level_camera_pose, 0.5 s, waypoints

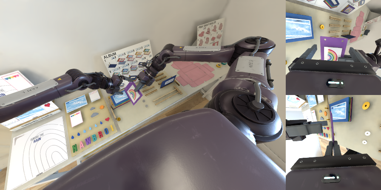R -38 503 350, -61 71 -36, 61 70 36, 5. L -111 506 376, 61 71 35, 61 -71 36, 110. Base. Head -31 58. Camera 702, 0 85 53, 100 0 0
R490626338439571464561570536005 L472627344561571535561429536110 B500500500 E500500

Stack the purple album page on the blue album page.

R490626338439571464561570536000
